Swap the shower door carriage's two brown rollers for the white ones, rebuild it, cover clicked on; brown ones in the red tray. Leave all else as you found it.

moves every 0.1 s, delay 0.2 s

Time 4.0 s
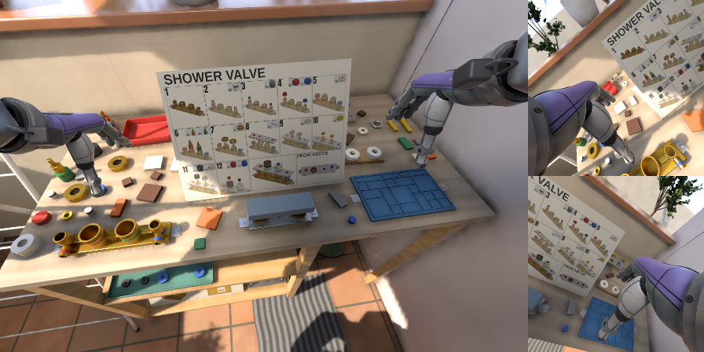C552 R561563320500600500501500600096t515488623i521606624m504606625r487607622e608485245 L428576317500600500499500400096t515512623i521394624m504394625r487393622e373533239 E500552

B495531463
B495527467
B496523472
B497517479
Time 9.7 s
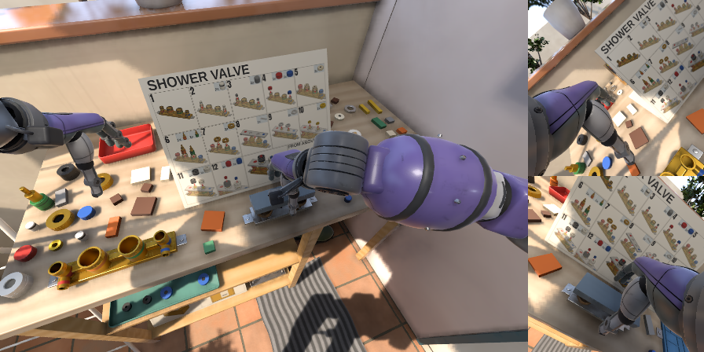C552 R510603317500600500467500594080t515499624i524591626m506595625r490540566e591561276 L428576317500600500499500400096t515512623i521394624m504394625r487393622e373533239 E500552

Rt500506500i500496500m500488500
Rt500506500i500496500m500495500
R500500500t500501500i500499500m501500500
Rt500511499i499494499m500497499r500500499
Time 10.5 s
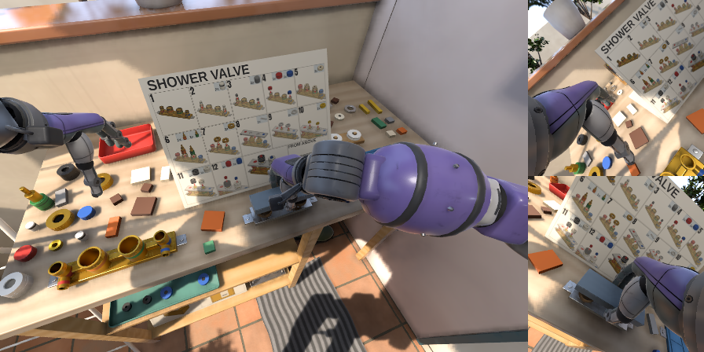C552 R510604317500600500467500594048t515516624i524578625m506580625r490540565e592562276 L428576317500600500499500400096t515512623i521394624m504394625r487393622e373533239 E500552

Rt500497500m500501500
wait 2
Rt500505500i500495500m500495500
Rm500495500
Rt500505500i500495500m500495500
Rt500504500i500495500m500495500
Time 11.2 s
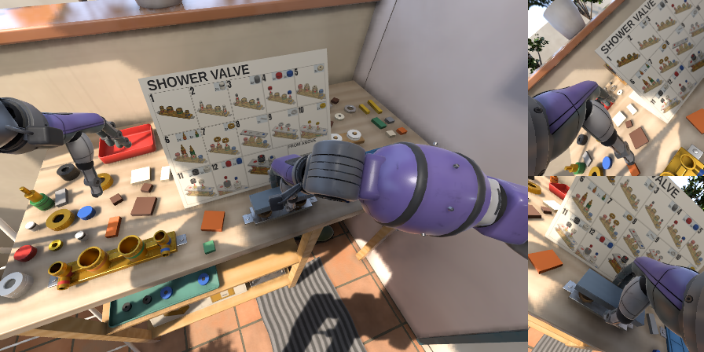C552 R510604317500600500467500594048t515515624i524578625m506578625r490540566e592562276 L428576317500600500499500400096t515512623i521394624m504394625r487393622e373533239 E500552

Rt500504500i500499500m500495500
Rm500501500
Rt500499500i500499500m500499500
Rt501514497i499491498m500492497r500500498
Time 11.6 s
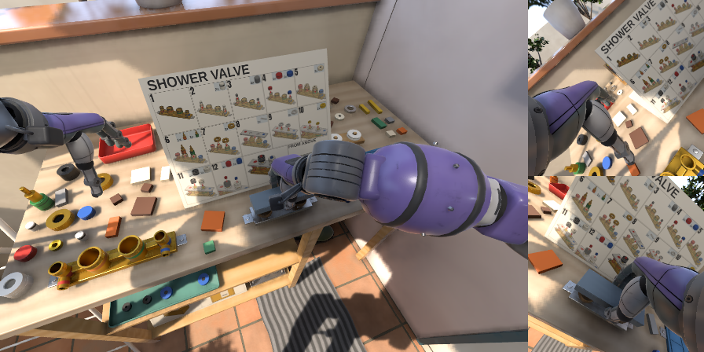C552 R510604318500600500467500594041t515520624i524575626m506575625r490540566e591562276 L428576317500600500499500400096t515512623i521394624m504394625r487393622e373533239 E500552

Rt503529491i498483496m499483495r500500497
Rt504540484i498477494m499479492
R500496500t504539485r500500497
R500489500t504539485i498478494m499479493r500500497
R500482500
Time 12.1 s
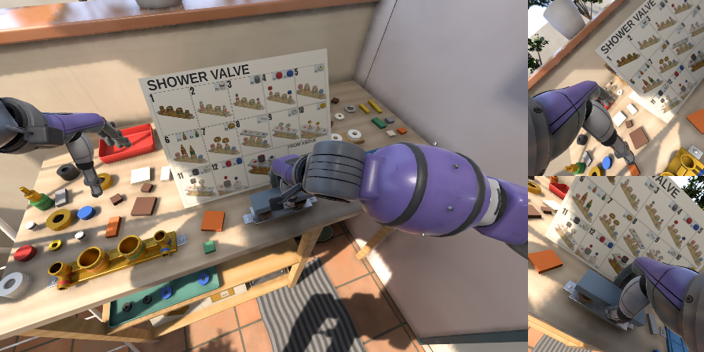C552 R510604317500600500467500594036t515523624i524573625m506573625r490540563e592562276 L428576317500600500499500400096t515512623i521394624m504394625r487393622e373533239 E500552

R501480500t504539484r500500497e500488507
R507483504
R520486509t504540484r500501497
R532490515
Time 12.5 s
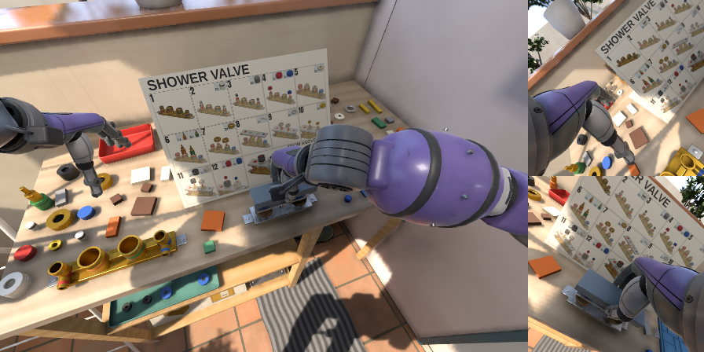C552 R511596318500600500467500594036t515522624i523573625m505572625r490540560e593557277 L428576317500600500499500400096t515512623i521394624m504394625r487393622e373533239 E500552

R542494519
R546498521500499500500m500480492r500501498
R547500522
R547500523e521483479
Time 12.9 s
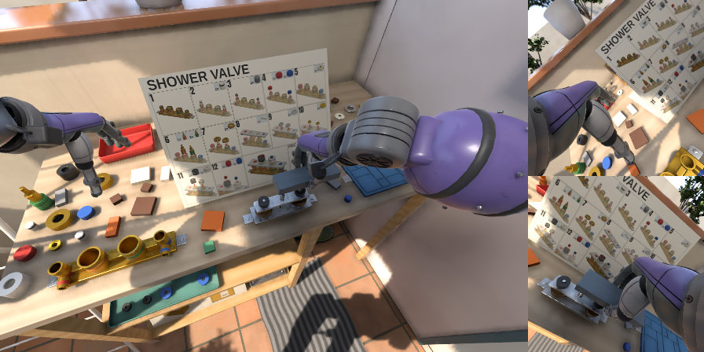C552 R528593326500600500466500594036t515522624i523573625m505572625r490541557e604551269 L428576317500600500499500400096t515512623i521394624m504394625r487393622e373533239 E500552

R548500523r500501499
R549500523
R547500521
R547500522
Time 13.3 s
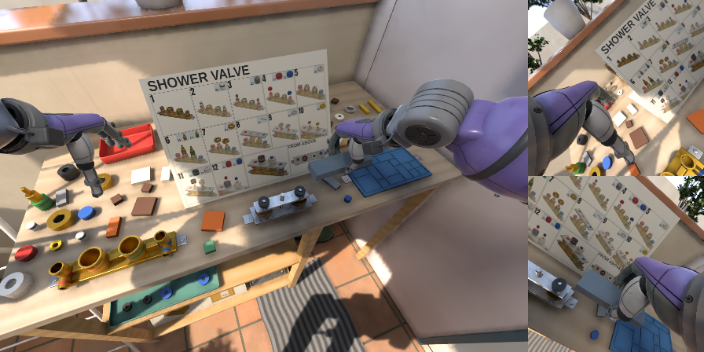C552 R549594335500600500466500594036t515522624i523573625m506572625r490543556e612546260 L428576317500600500499500400096t515512623i521394624m504394625r487393622e373533239 E500552

R548501522500500499500
R546507521
R541518520
R531528515
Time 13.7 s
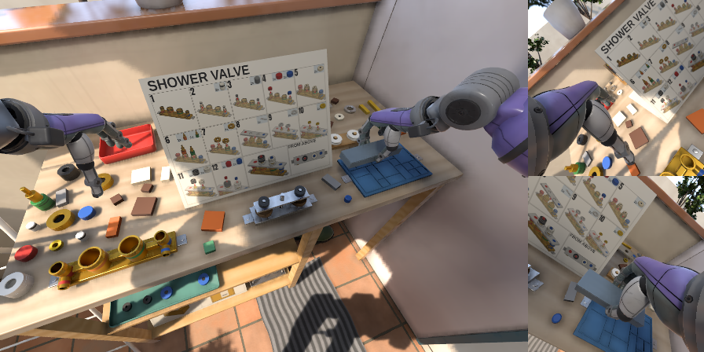C552 R569595345500600499466501594036t515522624i523573625m506572625r490543556e614544257 L428576317500600500499500400096t515512623i521394624m504394625r487393622e373533239 E500552

R516532507
R506530502e497507502
R502525500
R500516500
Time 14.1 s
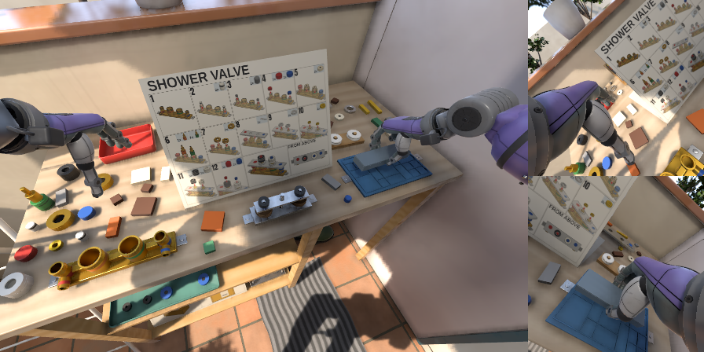C552 R578607349500600499466501594036t515522624i523573625m506572625r490543556e613547258 L428576317500600500499500400096t515512623i521394624m504394625r487393622e373533239 E500552

R499508500
hold
hold
hold
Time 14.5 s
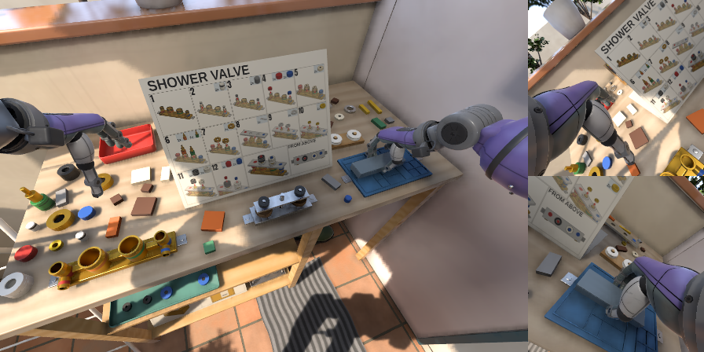C552 R578612349500600500466500594036t515522624i523573625m506572625r490543556e612549258 L428576317500600500499500400096t515512623i521394624m504394625r487393622e373533239 E500552

R500501500
R500503500
R500505500
R500505500
R500505500t503540484
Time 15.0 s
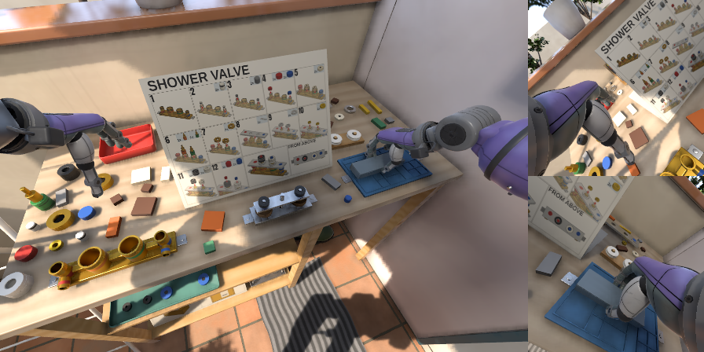C552 R578613349500600500466500594036t515522624i523573625m506572625r490543556e612549258 L428576317500600500499500400096t515512623i521394624m504394625r487393622e373533239 E500552

R500500500
hold
hold
hold
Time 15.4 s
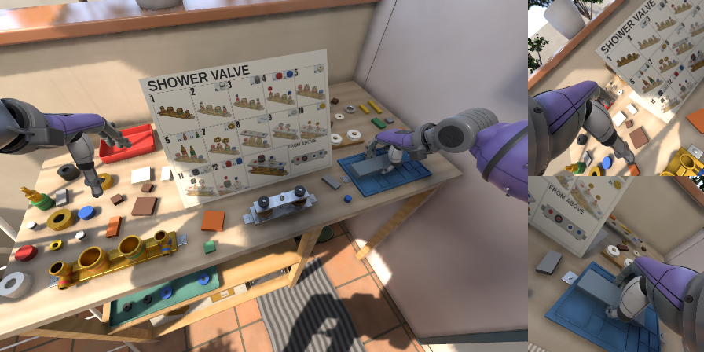C552 R578613349500600500466500594036t514522624i523573625m506573625r490543556e612549258 L428576317500600500499500400096t515512623i521394624m504394625r487393622e373533239 E500552

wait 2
Rt503538486i498480495m500481493
R501500500500499500500t501519495i499490498m500491497
Rt500499500i500501500m499500500
Rm500501500
R500498500t500499500i500502500m500501500
R500489500t500499500i500502500m500502500
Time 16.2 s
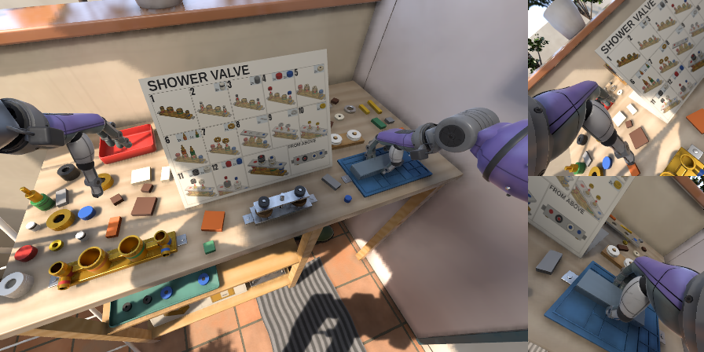C552 R578613349500600500465500594039t514520624i523574625m505574625r490543556e612549258 L428576317500600500499500400096t515512623i521394624m504394625r487393622e373533239 E500552

R499477500500501500500t500498500i500503500m500503500
R495467498500505500500t500493500i500506500m500507500r500498504
R489464495500509500500t501495500i500504500m500505500r500499505
R475469489500512500500i500501500m500501500r500499505
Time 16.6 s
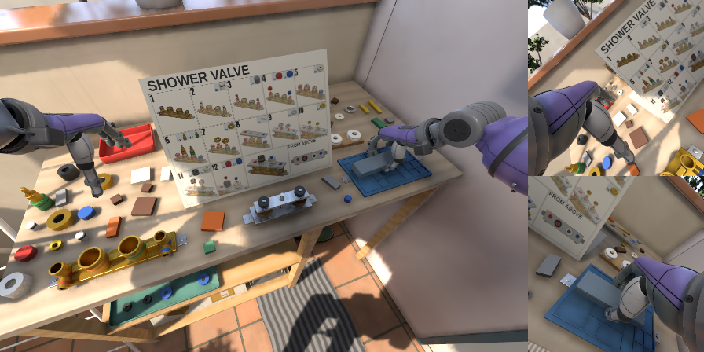C552 R578607349501600500467500594043t514518624i523577625m506577625r490543556e613546257 L428576317500600500499500400096t515512623i521394624m504394625r487393622e373533239 E500552

R461479482500514500500t501500500r500499506
R452489479500515500500t500501500r500499505
R451497478500515500500m501499500r500499504
R450500477500515501500r500500502e483511521
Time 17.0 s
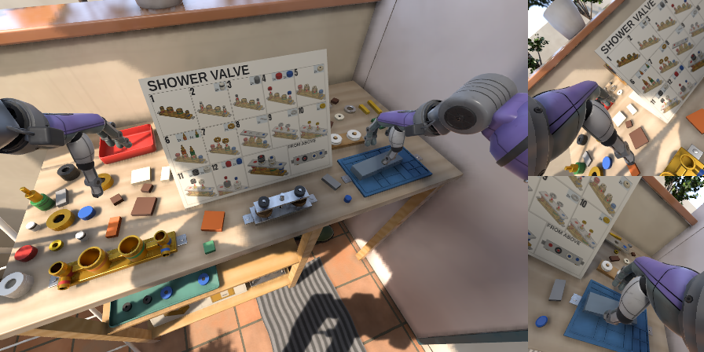C552 R565595343501600500485500599050t515514624i523579625m506579625r490541563e613546259 L428576317500600500499500400096t515512623i521394624m504394625r487393622e373533239 E500552

R450500478499515501500
R451500478499515500500
R449501477499515500500
R449501477500515500500
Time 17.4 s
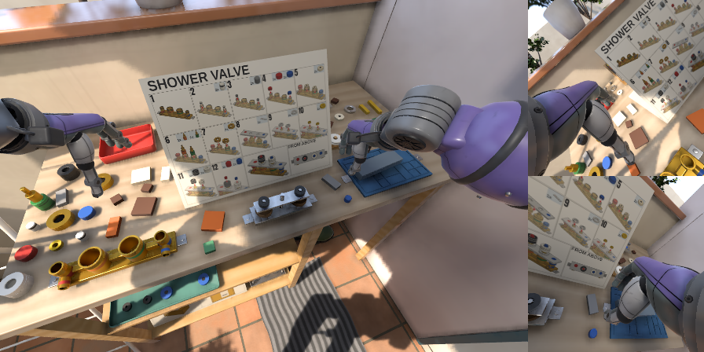C552 R544595334500600500507500600049t515515624i523579625m507579625r490540566e604552269 L428576317500600500499500400096t515512623i521394624m504394625r487393622e373533239 E500552

R449500477500515500500e451518533
R450500477499515500500e446514531
R449501477499515500500e443504532
R450503478499515500500e446477536
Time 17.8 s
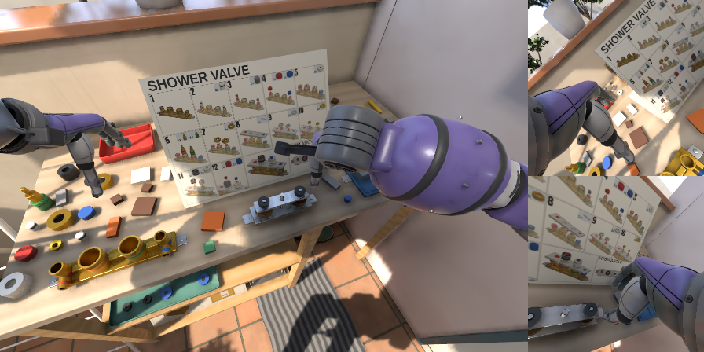C552 R519595322499600500533500594049t515515624i523579625m507579625r490540566e584560282 L428576317500600500499500400096t515512623i521394624m504394625r487393622e373533239 E500552

R453506479500514500500e446459536
R470511487500511499500e462470522
R485516493499507500500e477488509
R495511497e491497503
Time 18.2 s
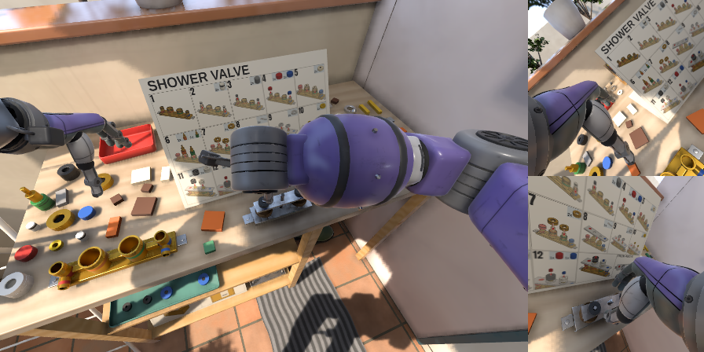C552 R502597315500600501549499587049t515515624i523579625m507578625r490540566e563549296 L428576317500600500499500400096t515512623i521394624m504394625r487393622e373533239 E500552

hold
R500501500500500500500
hold
Rt500503500i500497500m500497500
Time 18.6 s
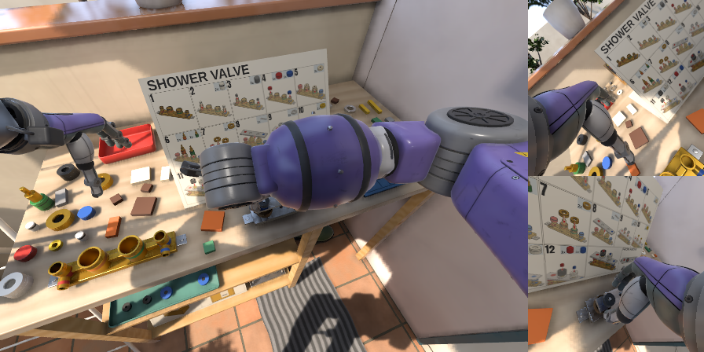C552 R499600314500600500553500585049t515515624i523579625m507578625r490540566e560548296 L428576317500600500499500400096t515512623i521394624m504394625r487393622e373533239 E500552

R500502500t500505500i500495500m500495500
R500505500m500495500e500495501
R500506500t500504500i500496500m500496500e499492502
R500505500t500504500e499493502
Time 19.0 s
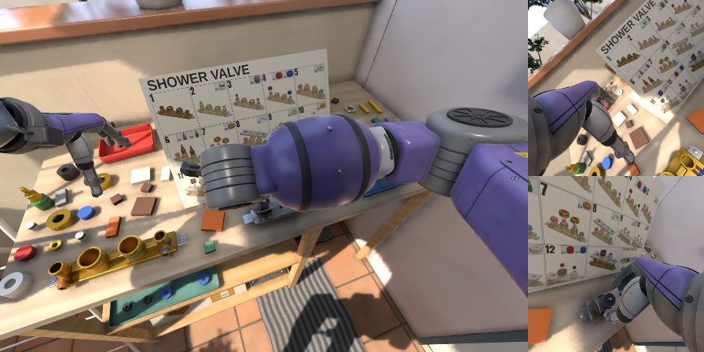C552 R499601314500600500553500585042t515518624i523575625m507575625r490540566e560548297 L428576317500600500499500400096t515512623i521394624m504394625r487393622e373533239 E500552

R500506500t501513498i500493499m499493498r500500498e499495502
R500506500t500501500i500499500m500499500r500500501e499495502
R500505500m500501500r500500501e498495501
R500505500e498495501
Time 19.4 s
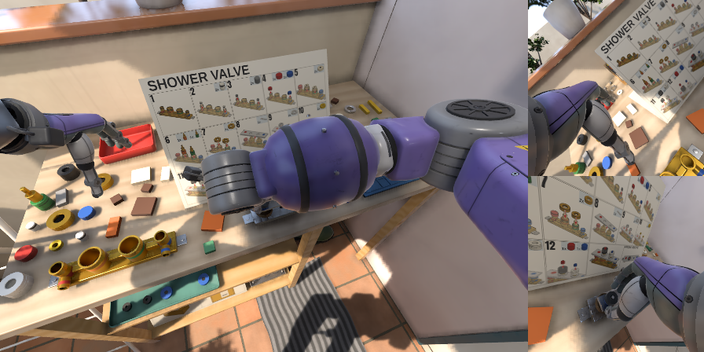C552 R499604314500600500553500585029t516526624i523570625m506569625r490540565e560545297 L428576317500600500499500400096t515512623i521394624m504394625r487393622e373533239 E500552

R500506500e498495501
R500506500e498495502
R500499500e501503499
Rm500502502e502506498
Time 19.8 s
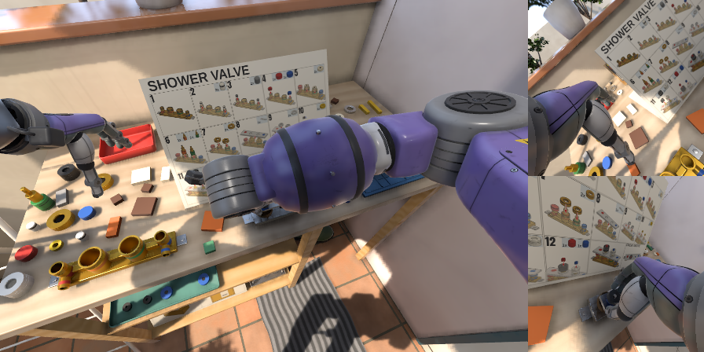C552 R499606314500600501553499585035t515522624i523572625m506571624r490540566e559543298 L428576317500600500499500400096t515512623i521394624m504394625r487393622e373533239 E500552

R500500500
hold
hold
hold
R500499500t500501500m500499500e499496501
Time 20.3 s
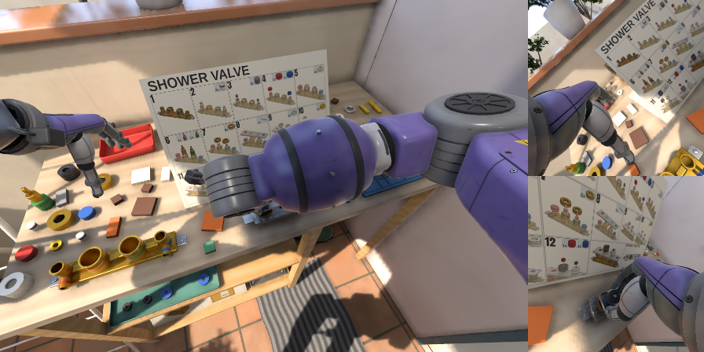C552 R499606314500600500553500585035t515522624i523572625m506572625r490540566e559545298 L428576317500600500499500400096t515512623i521394624m504394625r487393622e373533239 E500552

R499497500e499492502
R499497500e499493502
hold
hold
hold
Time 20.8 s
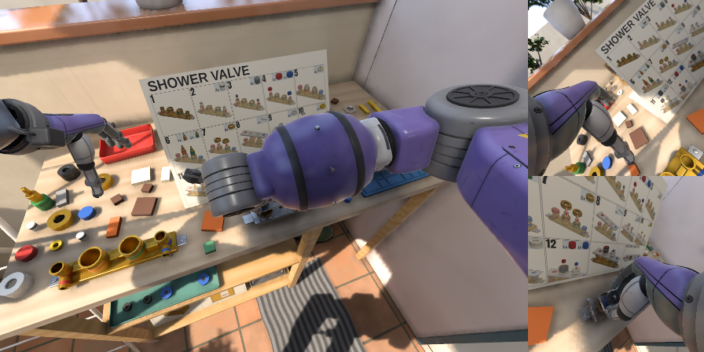C552 R499605314500600500553500585034t515522624i523572625m506572625r490540566e559542298 L428576317500600500499500400096t515512623i521394624m504394625r487393622e373533239 E500552

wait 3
Rt500505500i500495500m500495500
hold
Ri500495500m500495500
Rt500504500i500495500m500494500
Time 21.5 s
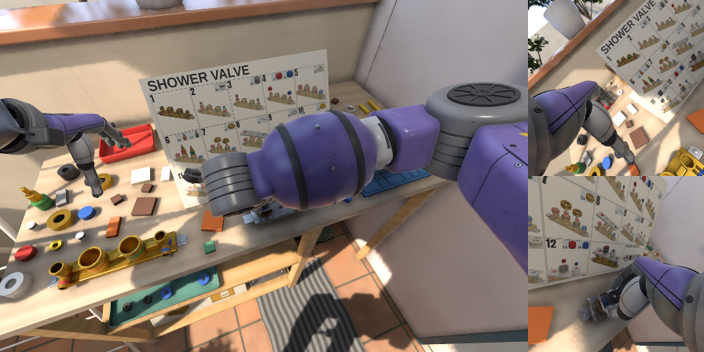C552 R499605314500600500553500585027t515526624i523568626m506568626r490540566e559542298 L428576317500600500499500400096t515512623i521394624m504394625r487393622e373533239 E500552

Rt500504500i501495500m500495500
Ri500494500m500494500
Rt500505499i500496499m500497499
Rt501518494i498491497m500492496r500500497
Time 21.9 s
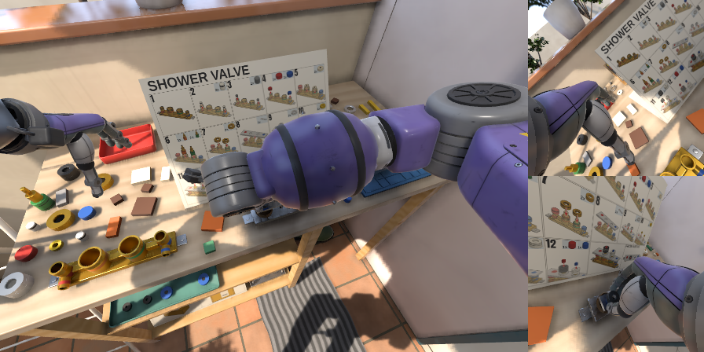C552 R499605314500600500553500585020t515528625i524564626m506563626r490540566e559542298 L428576317500600500499500400096t515512623i521394624m504394625r487393622e373533239 E500552

Rt503530488i498485494m499486493
Rt504534485i497483493m499484492r500500497
R500500500500488500500i497482493m499483492r500500497
R500499500500465500500r500500497
R500499500500450500500e541476494
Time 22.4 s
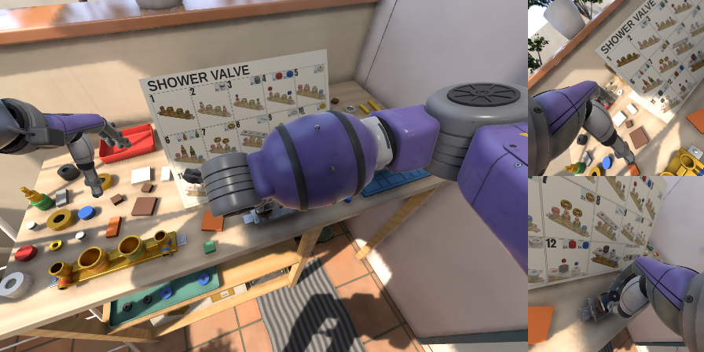C552 R499605314500600500547500588017t515531624i524563625m506562625r490540563e560541298 L428576317500600500499500400096t515512623i521394624m504394625r487393622e373533239 E500552

R500499500500445500500r500500497
R500499500499445500500e546478485
R500500499499445501500e539476484
R500500499499445501500r500501498
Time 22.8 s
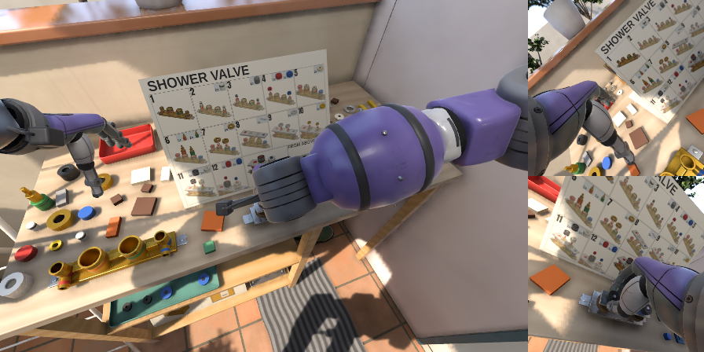C552 R499605314501600500470500595016t516531624i524563625m506562625r490541559e578532294 L428576317500600500499500400096t515512623i521394624m504394625r487393622e373533239 E500552

R499500498499446500500e510464494
R499500498499458501500
R500499499499479502500i497481493r500501499
R500499499499495501500
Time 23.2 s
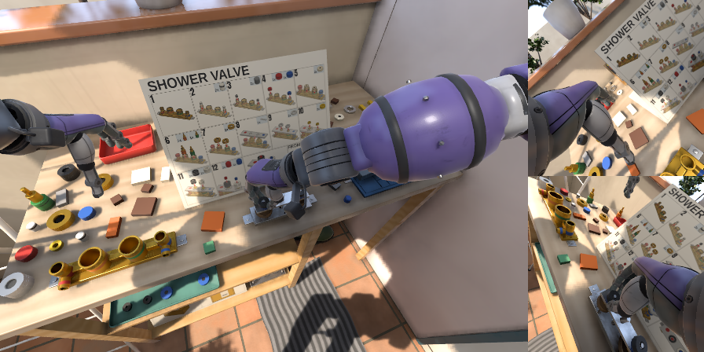C552 R499605314500600500411500546016t516531624i524563625m506562625r490542557e583518291 L428577317500600500499500400096t515512623i521394624m504394625r487393622e373533239 E500552

hold
Rr500501499
R500500500500500500500
hold
hold
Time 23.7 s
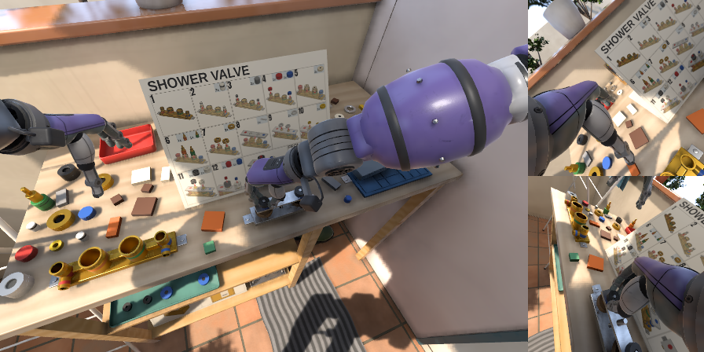C552 R499605314500600501410499544016t516531624i524564625m506562625r490543556e583516291 L428576317500600500499500400096t515512623i521394624m504394625r487393622e373533239 E500552

hold
R500500498499506500500t501522492i498487496m500489495
R499500498499512500500t500505499i500497499m500497499
R499500498500514500500t501499500i500501500m500501500
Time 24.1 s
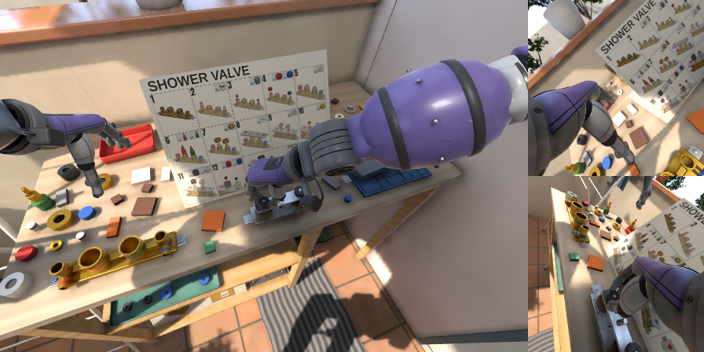C552 R499605314500600500412500547017t515531624i524564625m506562625r490543556e584518290 L428576317500600500499500400096t515512623i521394624m504394625r487393622e373533239 E500552

R500500498500514500500t502499500i500502500
R500500499500515500500t502499500i500502500m500501500
R499500501500514500500t501498500i500502500m500501500
R495500505500508500500t501494500i500506500m500505499r500499502
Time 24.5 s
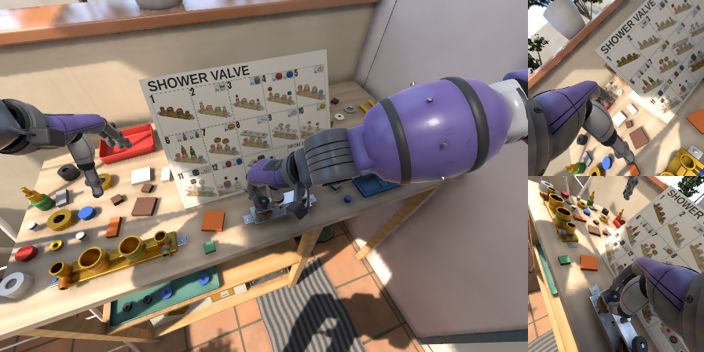C552 R499605314500600500424500565022t515529624i524566626m506565626r490543556e586525290 L428576317500600500499500400096t515512623i521394624m504394625r487393622e373533239 E500552

R492500511t500493500i500504500m500506499r500498506
R497500520m500505500r500497507e490492505
R505499522m500502500r500498506e498490501
R517500502t498508499r500499505
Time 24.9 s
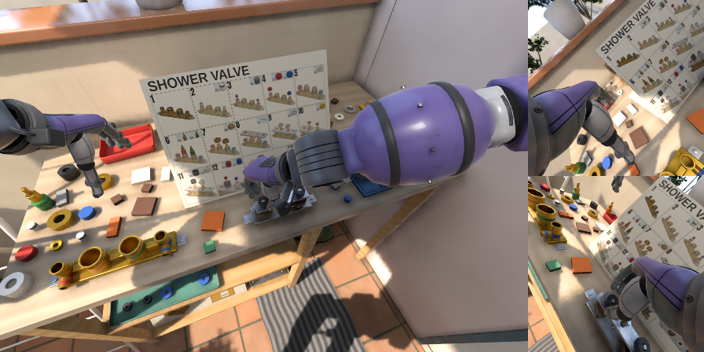C552 R497605318500600500428500570041t517515625i524570626m506571625r490541561e583525292 L428576317500600500499500400096t515512623i521394624m504394625r487393622e373533239 E500552

R524501478t499508499m500499500r500500503
R513500469t499504500
R495499473
R485501471i500490499e490505506
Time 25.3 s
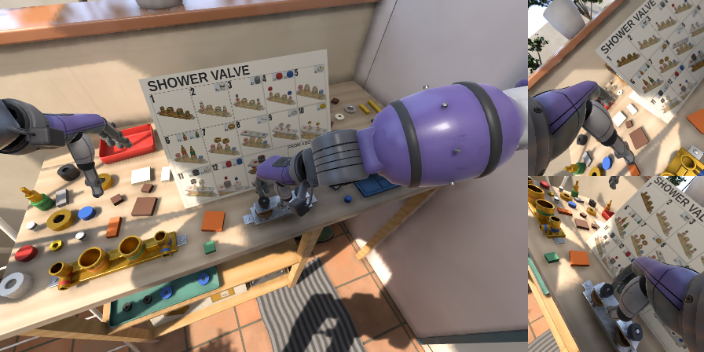C552 R504604314500600501429499570037t515523624i524579626m506570625r490540565e590526287 L428576317500600500499500400096t515512623i521394624m504394625r487393622e373533239 E500552

R484501473i499485498e488506507
R482502493i499488498m502488498e483502510
R483502521i500498500m501484497
R490500533i500502500m500491497
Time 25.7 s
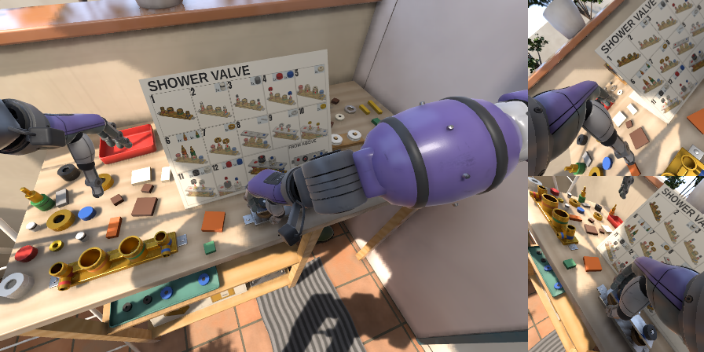C552 R498605307500600500429499570032t515524624i524568625m506574626r490540566e586528290 L428577317500600500499500400096t515512623i521394624m504394625r487393622e373533240 E500552

R501500528i500503501m500499500
R509499524i500502500m500503501
R514499523
R521500504t492512498
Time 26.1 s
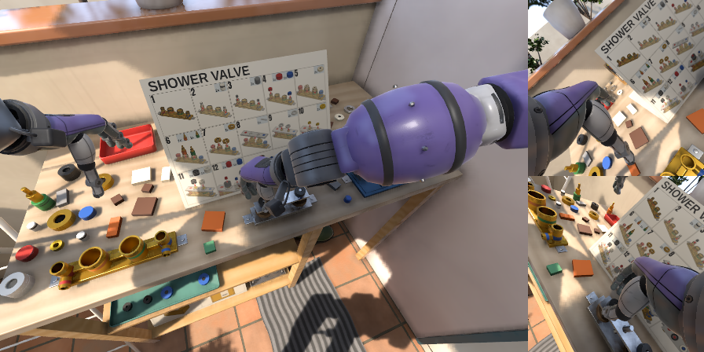C552 R497605318500600499428500570041t521513625i524570625m507568625r490540566e583526292 L428577317500600500499500400096t515512623i521394624m504394625r487393622e373533240 E500552

R523501478t497511498e526500485
R511499469t500502500
R495499472
R486501471t501498501i500491499
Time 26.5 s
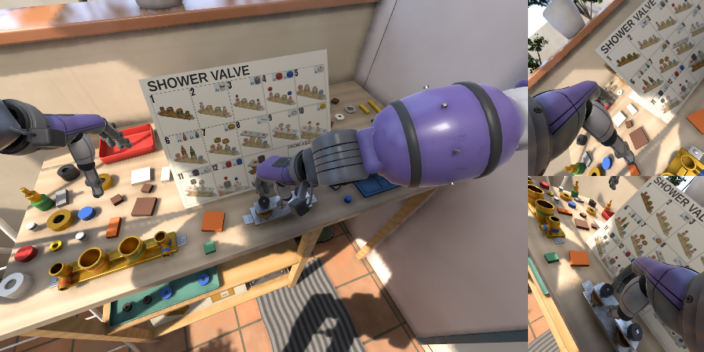C552 R504604314500600501429499570034t514526624i523578626m507570625r490540566e590525287 L428576317500600500499500400096t515512623i521394624m504394625r487393622e373533239 E500552

R484501472i500485498
R482502493i499487498m501488497
R483502522i500498500m500484497e479494512
R490500532i500502501m500491498
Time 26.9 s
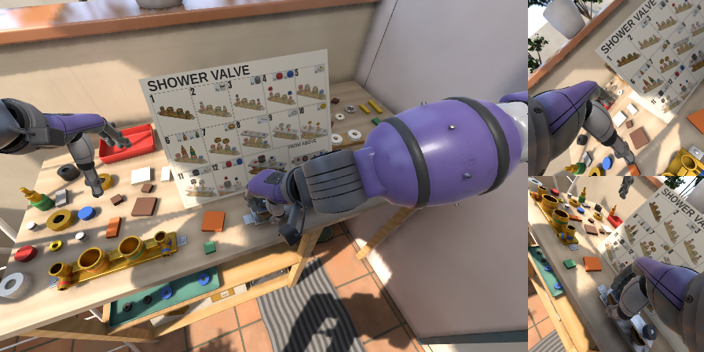C552 R498604307500600500428499570032t514523625i524568624m507574626r490540566e586529290 L428576317500600500499500400096t515512623i521394624m504394625r487393622e373533240 E500552

R500500527i500504501m500499500
R508499524m500503501
R514499523
R521500504t492513498
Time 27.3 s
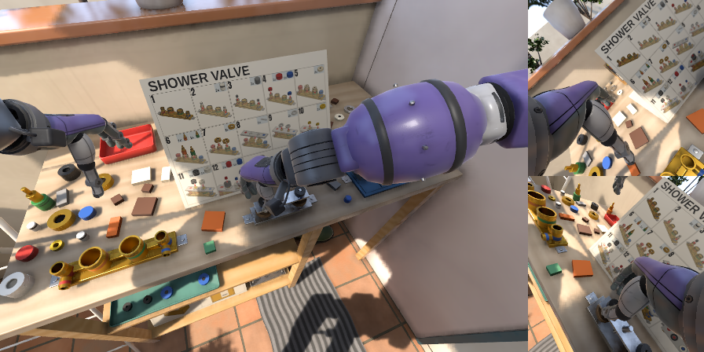C552 R496604318500600499428500570041t521513626i524570625m506568625r490540566e583526292 L428577317500600500499500400096t515512623i521394624m504394625r487393622e373533240 E500552

R523501478500500500500t496512498
R511500468t500503500e517504490
R495499472t501499500e500505500
R486501471i501491499e492507505
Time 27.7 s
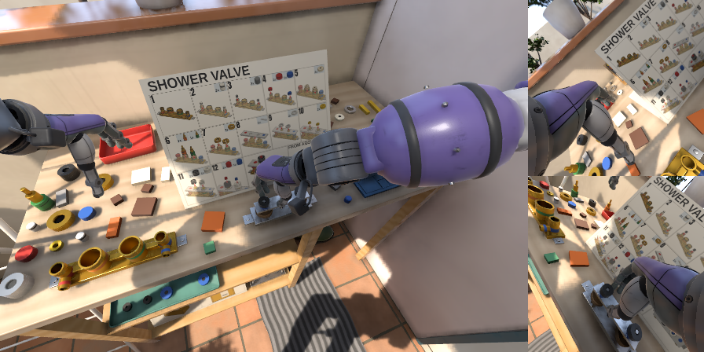C552 R504604314500600501429499570033t513526624i523578626m506570625r490540566e590526287 L428576317500600500499500400096t515512623i521394624m504394625r487393622e373533239 E500552

R484502472t501498500i500485498
R482502493i500487498m501488497
R483501523i500498500m500484497
R490500533i500502500m500491497
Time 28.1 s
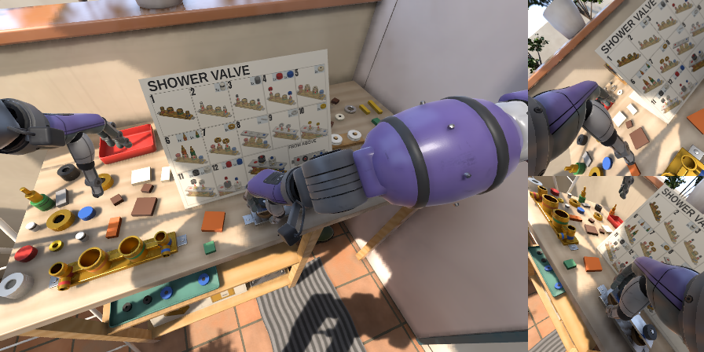C552 R498604307500600500429500570032t515523624i524568625m506574626r490540566e586528290 L428576317500600500499500400096t515512623i521394624m504394625r487393622e373533240 E500552

R501500528i500503501m500499500e496492502
R509500524i500502500m500503501e502491499
R511500525t494506499e504493498
R507500519t492513499e502496499
